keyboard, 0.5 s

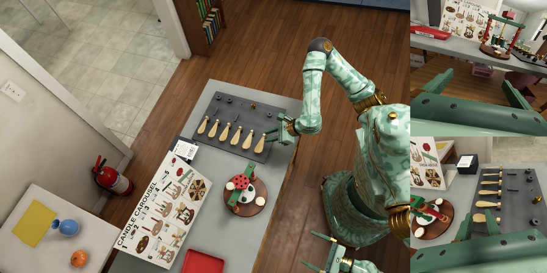R 48 1104 553, -76 63 12, 11 -6 99, 28. L 165 1246 111, -87 17 46, 46 -4 89, 110. Base. Camera 1263, -18 87 46, 98 20 0

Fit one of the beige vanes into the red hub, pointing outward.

R> d10 f50 w42 e16 l2 x3
